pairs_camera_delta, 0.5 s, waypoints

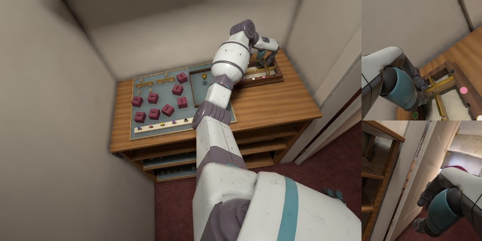R 629 343 828, 32 -4 95, 47 -86 -20, 30, tips 21 33 154, 30 83 155, 6 83 154. L 448 -311 982, 28 41 87, -95 26 19, 0, tips 21 -46 153, 31 -65 155, 6 -68 154. Base. Camera 1604, -18 -52 -83

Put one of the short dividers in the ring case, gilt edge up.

R: position x=+0 y=+0 z=-1 thumb thumb_x=+0 thumb_y=+0 thumb_z=+0 index index_x=+0 index_y=+0 index_z=+0 middle middle_x=+0 middle_y=+0 middle_z=+0 | L: position x=-2 y=+2 z=-1 rotation rx=-1.5 ry=+0.0 rz=+0.3 thumb thumb_x=+5 thumb_y=-24 thumb_z=-9 index index_x=-2 index_y=+17 index_z=-7 middle middle_x=+0 middle_y=+6 middle_z=-3 | base forward=+0 left=+0 turn_left=+0.0
